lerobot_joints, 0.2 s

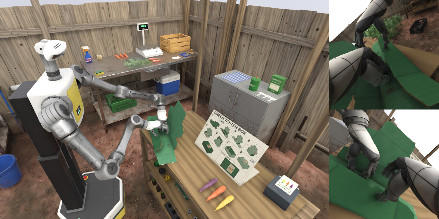R joints 27 22 -55 108 -20 -75 68, 627 -53 935, 40 1 -92, 92 2 40, 60, tips 12 11 134, 25 88 135, 6 88 135, -12 88 131. L joints 45 26 -40 84 79 -71 -48, 644 34 892, 0 -11 -99, 3 99 -11, 12, tips 16 -36 134, 24 -65 135, 7 -65 135, -12 -66 131. Torso joints 812. Base. Camera 443 -1024 1822, 17 80 -57, 98 -21 0
{"right_j1.pos": 27.1, "right_j2.pos": 22.3, "right_j3.pos": -54.9, "right_j4.pos": 107.6, "right_j5.pos": -19.8, "right_j6.pos": -75.4, "right_j7.pos": 67.8, "right_grip.pos": 58, "right_thumb_x.pos": 12.1, "right_thumb_y.pos": 11.3, "right_thumb_z.pos": 134.1, "right_index_x.pos": 24.9, "right_index_y.pos": 87.5, "right_index_z.pos": 135.2, "right_middle_x.pos": 6.0, "right_middle_y.pos": 88.0, "right_middle_z.pos": 135.0, "right_ring_x.pos": -11.7, "right_ring_y.pos": 88.5, "right_ring_z.pos": 131.1, "left_j1.pos": 44.6, "left_j2.pos": 25.7, "left_j3.pos": -39.8, "left_j4.pos": 83.8, "left_j5.pos": 79.2, "left_j6.pos": -70.6, "left_j7.pos": -48.3, "left_grip.pos": 12, "left_thumb_x.pos": 16.2, "left_thumb_y.pos": -36.4, "left_thumb_z.pos": 133.9, "left_index_x.pos": 24.4, "left_index_y.pos": -64.6, "left_index_z.pos": 135.4, "left_middle_x.pos": 6.8, "left_middle_y.pos": -65.3, "left_middle_z.pos": 135.3, "left_ring_x.pos": -11.5, "left_ring_y.pos": -65.9, "left_ring_z.pos": 131.4, "t1.pos": 811.6, "forward.pos": 0.0, "left.pos": 0.0, "turn_left.pos": 0.0}

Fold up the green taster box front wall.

{"right_j1.pos": 27.1, "right_j2.pos": 22.6, "right_j3.pos": -55.6, "right_j4.pos": 105.5, "right_j5.pos": -20.4, "right_j6.pos": -73.4, "right_j7.pos": 69.4, "right_grip.pos": 43, "right_thumb_x.pos": 13.7, "right_thumb_y.pos": 20.8, "right_thumb_z.pos": 134.1, "right_index_x.pos": 24.6, "right_index_y.pos": 87.4, "right_index_z.pos": 135.3, "right_middle_x.pos": 6.0, "right_middle_y.pos": 88.5, "right_middle_z.pos": 135.2, "right_ring_x.pos": -11.7, "right_ring_y.pos": 88.6, "right_ring_z.pos": 131.1, "left_j1.pos": 44.1, "left_j2.pos": 25.1, "left_j3.pos": -39.8, "left_j4.pos": 82.3, "left_j5.pos": 79.8, "left_j6.pos": -70.1, "left_j7.pos": -49.8, "left_grip.pos": 18, "left_thumb_x.pos": 15.2, "left_thumb_y.pos": -29.6, "left_thumb_z.pos": 135.7, "left_index_x.pos": 24.4, "left_index_y.pos": -64.8, "left_index_z.pos": 135.4, "left_middle_x.pos": 6.8, "left_middle_y.pos": -65.4, "left_middle_z.pos": 135.4, "left_ring_x.pos": -11.5, "left_ring_y.pos": -65.8, "left_ring_z.pos": 131.4, "t1.pos": 809.8, "forward.pos": 0.0, "left.pos": 0.0, "turn_left.pos": 0.0}
